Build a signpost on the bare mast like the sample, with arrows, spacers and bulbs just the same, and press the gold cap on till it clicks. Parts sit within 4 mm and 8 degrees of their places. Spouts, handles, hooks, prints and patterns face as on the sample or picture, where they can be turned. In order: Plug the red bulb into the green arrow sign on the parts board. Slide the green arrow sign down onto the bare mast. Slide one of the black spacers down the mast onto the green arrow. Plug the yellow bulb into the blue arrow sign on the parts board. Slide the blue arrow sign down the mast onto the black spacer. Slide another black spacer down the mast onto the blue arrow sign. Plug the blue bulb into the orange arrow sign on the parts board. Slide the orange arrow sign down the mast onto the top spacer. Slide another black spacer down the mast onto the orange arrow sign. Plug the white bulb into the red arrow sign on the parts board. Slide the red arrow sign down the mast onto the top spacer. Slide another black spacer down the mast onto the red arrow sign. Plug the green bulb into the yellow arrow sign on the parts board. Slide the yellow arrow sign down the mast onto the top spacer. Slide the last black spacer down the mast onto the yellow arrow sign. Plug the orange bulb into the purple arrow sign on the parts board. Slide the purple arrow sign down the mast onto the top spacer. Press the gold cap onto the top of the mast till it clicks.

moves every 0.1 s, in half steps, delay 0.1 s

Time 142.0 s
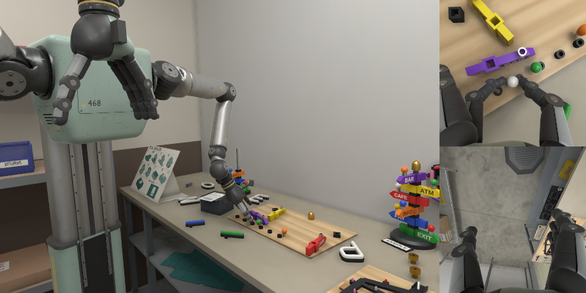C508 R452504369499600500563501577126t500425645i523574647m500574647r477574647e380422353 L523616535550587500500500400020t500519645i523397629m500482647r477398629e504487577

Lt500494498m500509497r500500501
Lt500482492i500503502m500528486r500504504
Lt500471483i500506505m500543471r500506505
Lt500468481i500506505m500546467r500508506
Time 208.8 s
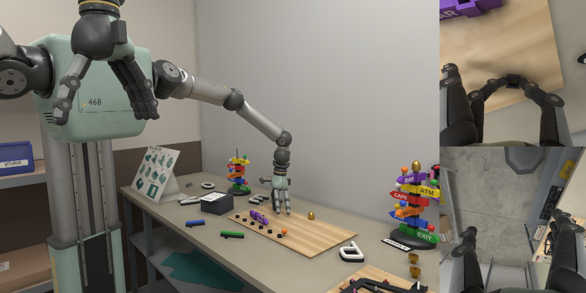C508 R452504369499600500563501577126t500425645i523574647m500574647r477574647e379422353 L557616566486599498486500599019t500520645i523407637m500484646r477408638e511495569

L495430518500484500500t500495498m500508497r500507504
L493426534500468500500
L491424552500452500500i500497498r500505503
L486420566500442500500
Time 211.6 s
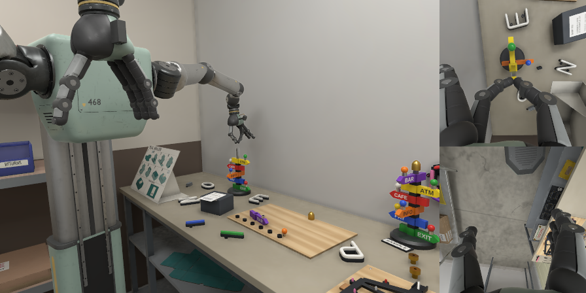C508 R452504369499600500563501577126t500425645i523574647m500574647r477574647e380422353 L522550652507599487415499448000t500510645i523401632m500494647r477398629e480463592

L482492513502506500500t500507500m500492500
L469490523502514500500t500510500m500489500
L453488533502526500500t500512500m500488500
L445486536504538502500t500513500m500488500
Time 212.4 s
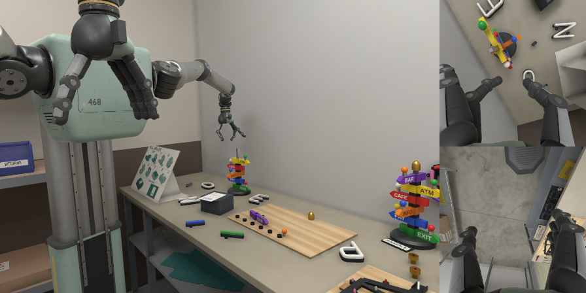C508 R452504369499600500563501577126t500425645i523574647m500574647r477574647e380422353 L506547661500600491400500490037t500528645i523401632m500473647r477398629e476459592

L462500491510562498500
L466502487508562498500
L470504483508562498500
L471506481508560496500
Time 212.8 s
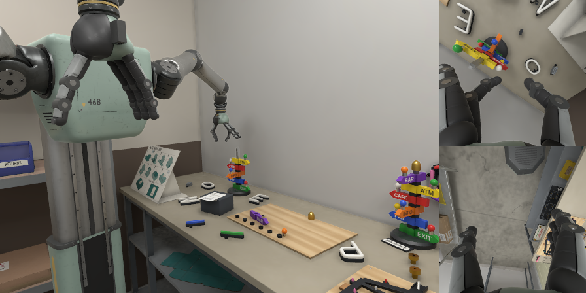C508 R452504369499600500563501577126t500425645i523574647m500574647r477574647e380422353 L499548659499600498407500538040t500530645i523401632m500472647r477398629e467448592

L471506479508562494500
L473506479508562494500
L475508477506562494500
L475508475504562492500
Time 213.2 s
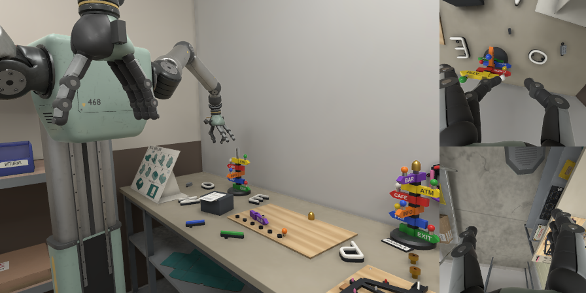C508 R452504369499600500563501577126t500425645i523574647m500574647r477574647e380422353 L494550655504600504435500576040t500530645i523401632m500472647r477398629e458439590

L475508473504562490500
L475510475504562492500
L477510473502564492500
L479510473500562490500
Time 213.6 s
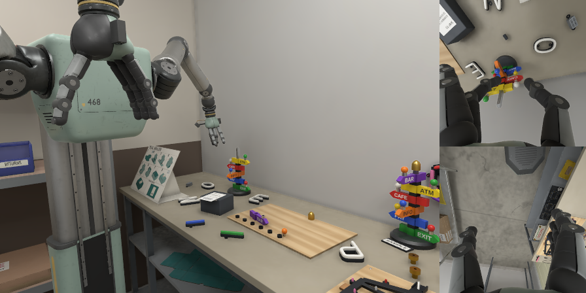C508 R452504369499600500563501577126t500425645i523574647m500574647r477574647e380422353 L489552649511599503477500597040t500530645i523401632m500472647r477398629e453434588

L477512473500562490500e494494496
L477512473500560490500
L479512471498562492500
L481510475498556492500
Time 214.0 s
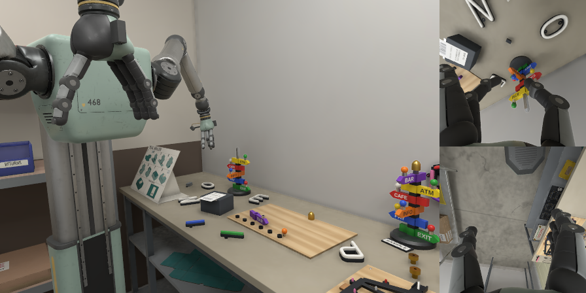C508 R452504369499600500563501577126t500425645i523574647m500574647r477574647e380422353 L485555643518598495524500597040t500530645i523401632m500472647r477398629e451433587

L485508478498548492500
L487506482498536494500
L492504488498522498500
L494502494498514498500
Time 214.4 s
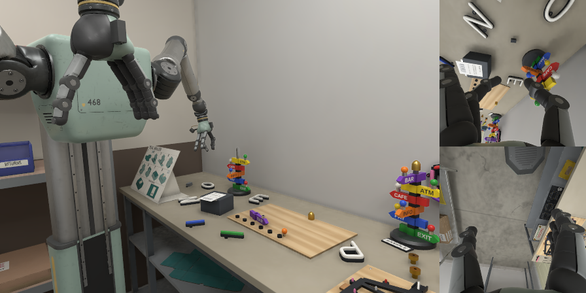C508 R452504369499600500563501577126t500425645i523574647m500574647r477574647e380422353 L483557638520597487554500584040t500530645i523401632m500472647r477398629e451434587

L496500496498508498500
hold
hold
L496498500
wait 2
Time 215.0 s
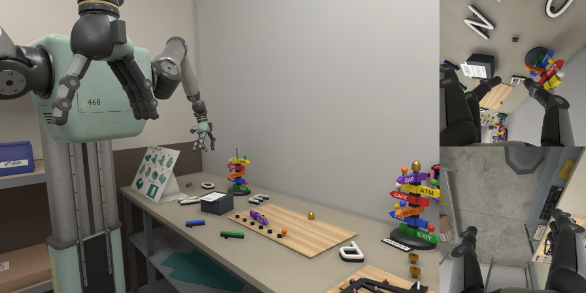C508 R452504369499600500563501577126t500425645i523574647m500574647r477574647e380422353 L482557638520597485558500581040t500530645i523401632m500472647r477398629e452434588

hold
L498500500
R496508500e500508500 L498508498e502508500
R496518500e500518500 L498518498e502518500
R498528498e500530500 L496528498e502528500
R498538498e500538500 L496536500e500538500
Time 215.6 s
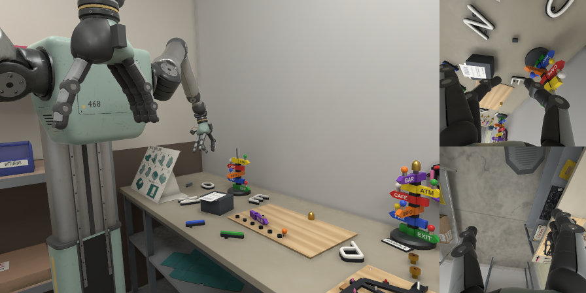C508 R451506369499600500563501577126t500425645i523574647m500574647r477574647e380424353 L482559638520597485558500581040t500530645i523401632m500472647r477398629e452436588

R496546500e500544500 L498544500e500544502
R496550500e502546498 L498548500e500548502
R498546498e502544498 L496546500e500546502
R498542498e500542500 L496542500e500542500
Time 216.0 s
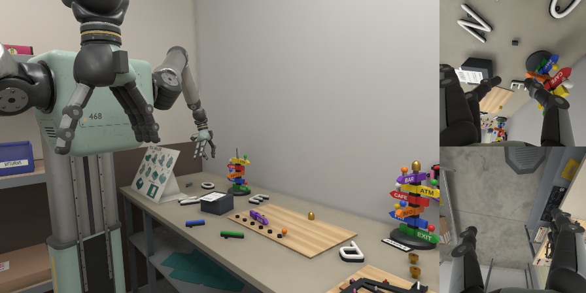C508 R451516369499600500563501577126t500425645i523574647m500574647r477574647e380433353 L482569638520597485558500581040t500530645i523401632m500472647r477398629e452446588

R496540500e500540500 L496538498e500540500
R496540500e500540500 L498538498e500540500
R498538498e500538502 L498536500e500538500
R498538498e500540500 L498538500e502540500
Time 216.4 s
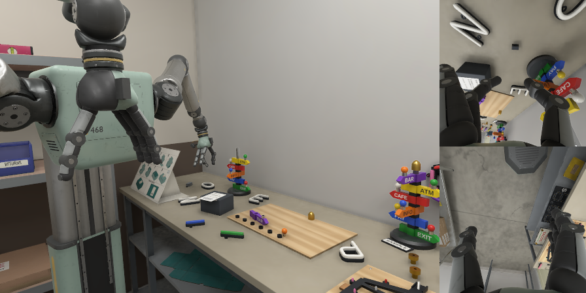C508 R451526369499600500563501577126t500425645i523574647m500574647r477574647e380442352 L482579638520597485558500581040t500530645i523401632m500472647r477398629e452455589

R498538500e500540500 L498538500e500540500
R496540500e500540500 L498540498e500540500
R496538500e500538500 L496538498e500538500
R496536500e500538500 L496534500e500536500
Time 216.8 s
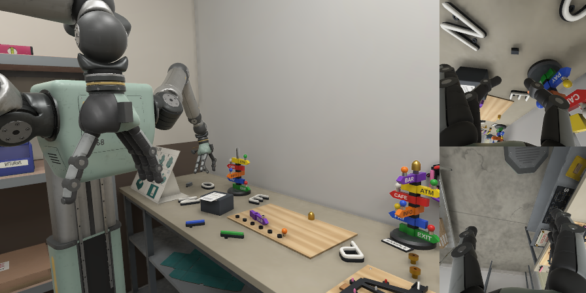C508 R452535369499600500563501577126t500425645i523574647m500574647r477574647e380451353 L482588638520597485558500581040t500530645i523401632m500472647r477398629e452464589

R498534498e500536502 L498532500e500536498
R498540498e500540502 L498538500e500540500
R498540500e500542500 L498540498e500542500
R496540500e500542500 L498540500e500542500
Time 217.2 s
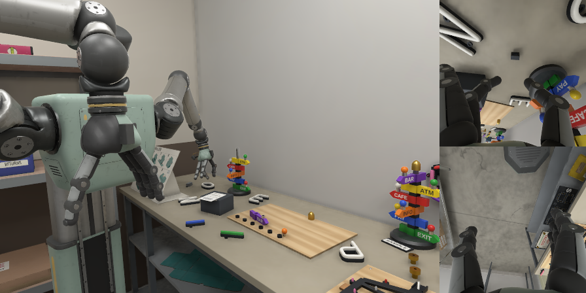C508 R452543369499600500563500577126t500425645i523574647m500574647r477574647e380459353 L482596638520597485558500581040t500530645i523401632m500472647r477398629e452472588

R496540500e500540500 L498538500e500540500
R496538498e500540500 L496538500e500538500
R498538498e500538500 L498538498e500538500
R498538500e500538502 L498536498e500538500
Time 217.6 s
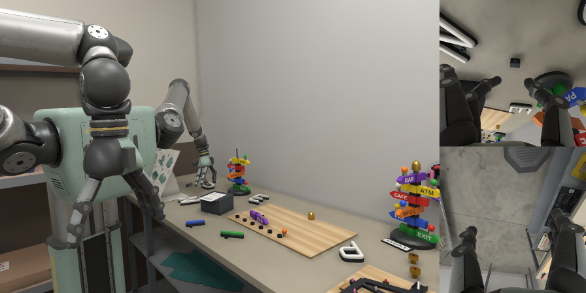C508 R451552369499600500563501577126t500425645i523574647m500574647r477574647e380468353 L482605638520597485558500581040t500530645i523401632m500472647r477398629e452481588

R498530500e500536504 L498530500e500534496
R498522500e498532504 L498520500e500528494
L498510500e500514496
R496502498 Le500504500
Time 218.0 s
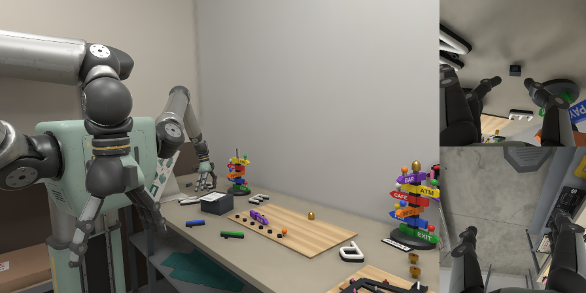C508 R452559369499600500563500577126t500425645i523574647m500574647r477574647e380476353 L482612638520597485558500581040t500530645i523401632m500472647r477398629e452489588

hold
hold
hold
hold
